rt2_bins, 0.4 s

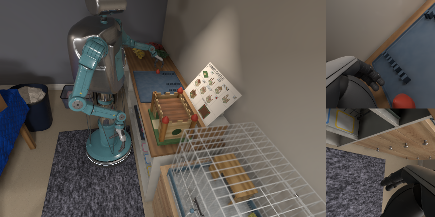R 156 -361 732, -53 -18 -83, 74 -57 -35, 96, tips 15 -12 123, 21 106 124, 4 106 125. L 414 612 880, 0 0 -100, -96 -27 0, 55, tips 16 -12 125, 21 -82 125, 4 -82 125. Base. Camera 354 -1120 1774, 9 75 -65, 99 1 15

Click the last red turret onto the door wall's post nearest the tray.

0 128 128 128 128 128 128 0 128 128 128 128 128 128 128 128 128 130 124 111 127 126 128 109 128 128 128 128 128 128 128 128 128 128 128 128
